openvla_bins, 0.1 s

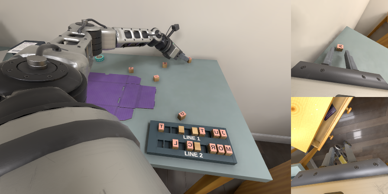R 403 367 24, 0 70 71, -12 71 -69, 34. L 200 -207 690, 80 23 56, 27 69 -68, 34. Base. Head 54 46. Camera 385, 0 -70 -72

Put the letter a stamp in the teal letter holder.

128 128 128 128 128 128 78 130 129 129 128 128 129 78 128 128 128 128 128
